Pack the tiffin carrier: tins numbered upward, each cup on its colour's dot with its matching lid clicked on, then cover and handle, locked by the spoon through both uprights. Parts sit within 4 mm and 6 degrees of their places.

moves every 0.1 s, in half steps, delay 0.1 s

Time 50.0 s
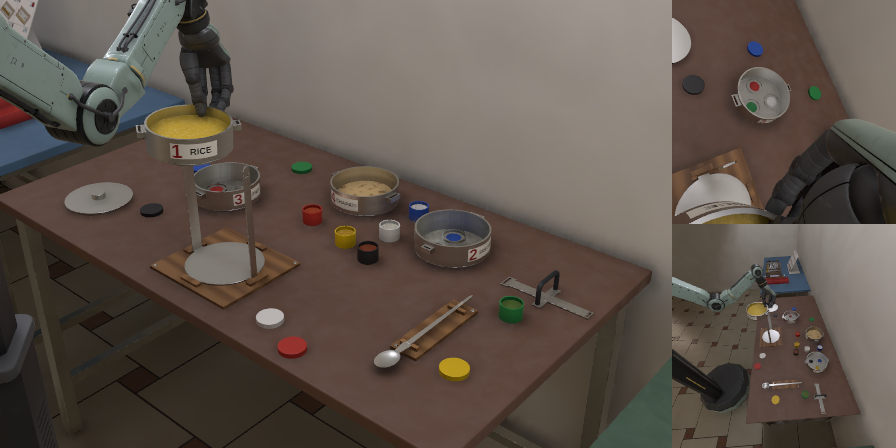C530 R419665656505591458520540589000t520549648i529566650m505567649r484560644e386636580

B500500523
Ri498479490r500499500 B500500515
R502494498i501476489 B501500505
B506500491
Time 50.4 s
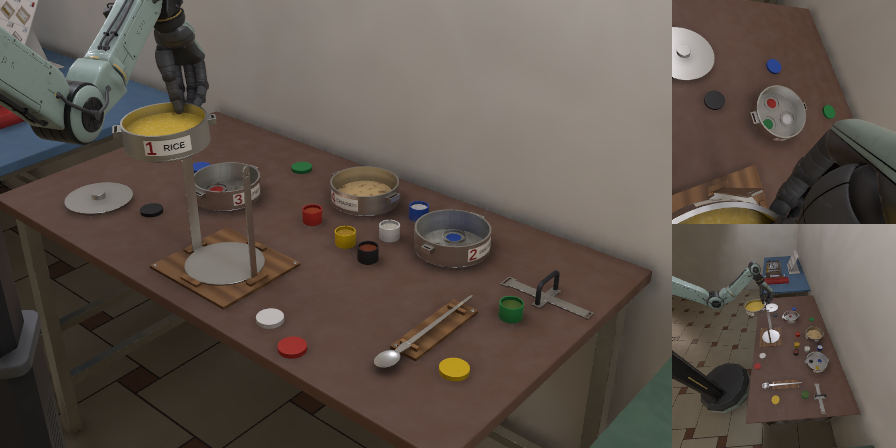C530 R413665658506591458517540590000t519549648i526567650m505567649r484559644e382636581

R502496500 B515500476
R504498502i500477489r500501501 B524499462
B530499454
B531499454
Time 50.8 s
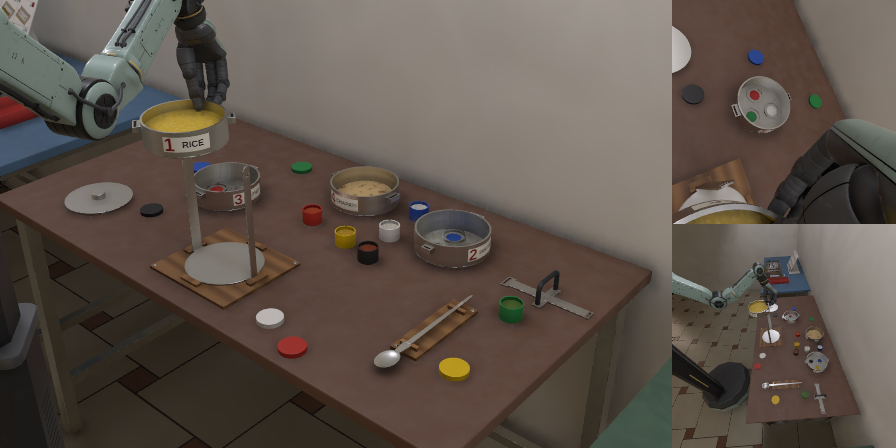C530 R429665661502591458526540588000t519549648i527566649m505567649r484560644e390636587

Rt504532485i499478490r500502500 B526499461
B517499473
Ri496481492r500500499
R495490492i492489495m500492496r501495498
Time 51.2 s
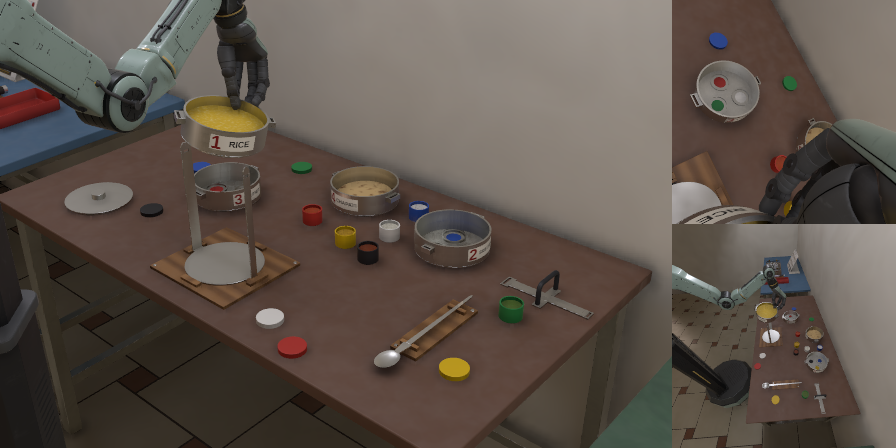C530 R442665663498591458533541585000t519549648i531565650m505568649r484562645e397636593

Ri493486494
Rt505531485i497479490r500498499
R500500504496500500500
Ri499477489m501493497
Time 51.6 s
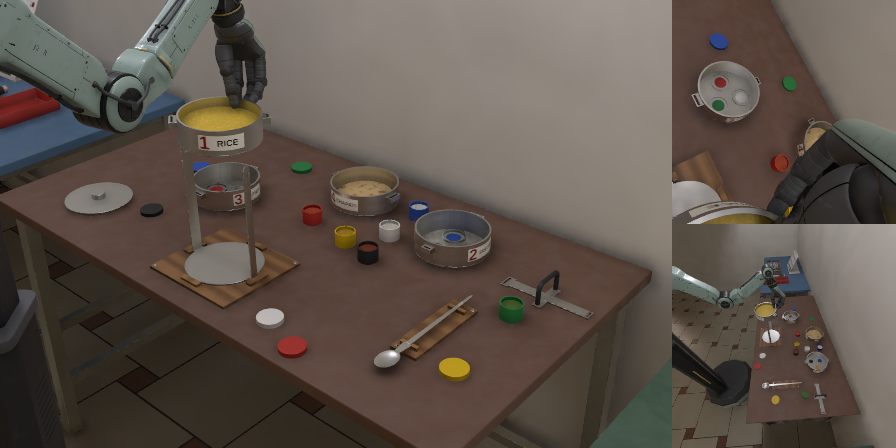C530 R441665663499591458533540585000t518549648i525567650m504567649r484559643e396636592

hold
hold
hold
hold
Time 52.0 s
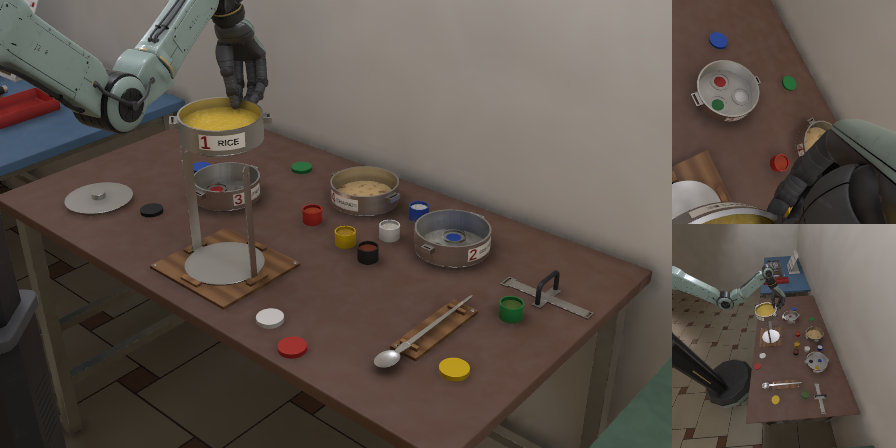C530 R441665662499591458533540585000t518549648i527567649m504567649r484559643e396636592

R504500500496508502500
R508502497496518502500
R510502493498526500500t507532486
R513502489498532500500
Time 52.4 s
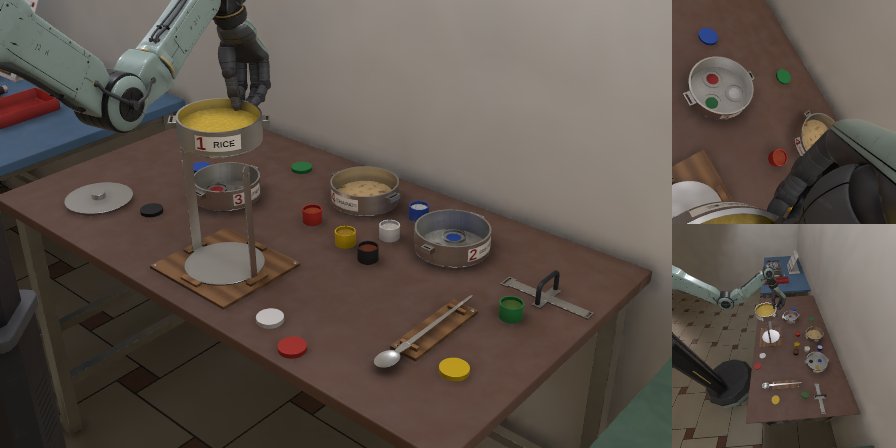C530 R442666662493591458543540581000t518549648i527566649m504567649r484559643e396636592

R515504487498536500500
R517506487496536500500
R517506489496534502500
R515504489498536502500
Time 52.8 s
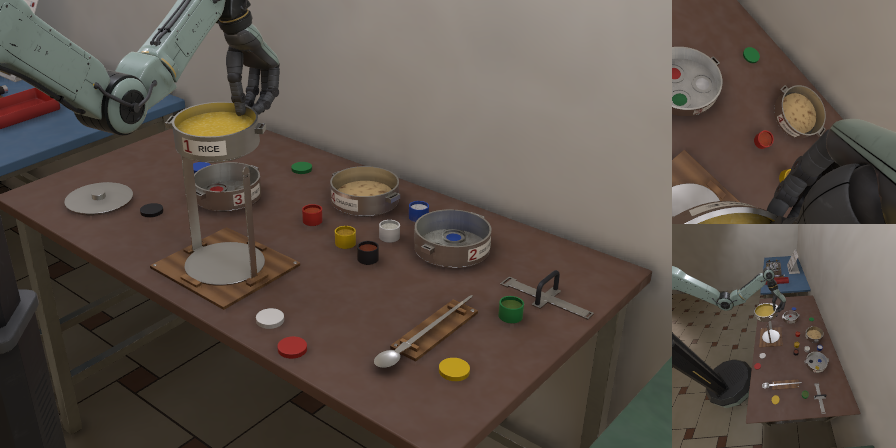C530 R446668659481591462566541564000t519549649i527567649m504567649r484559643e397637591

R515504487498536500500
R515504485498534500500
R513504485498534502500
R513506487498536502500
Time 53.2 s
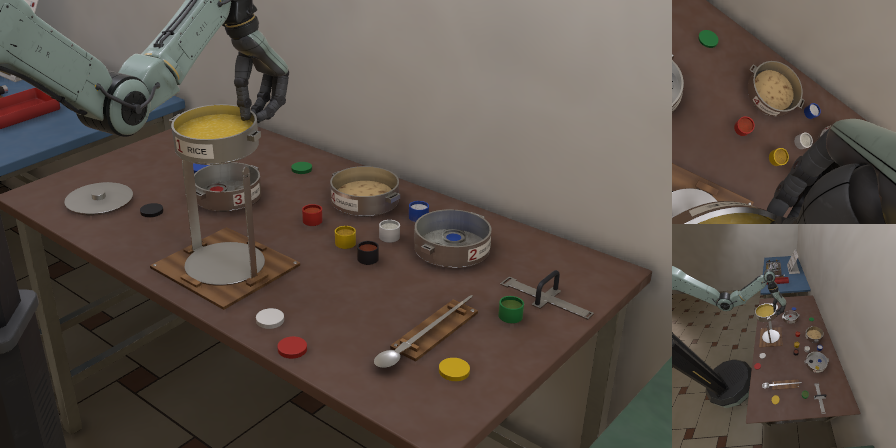C530 R449670656472591469581540543000t519549649i527567649m504567649r484559643e398637590

R513508491498534502500
R511510491498530502500
R509520491498518502500
R506532492498506504500
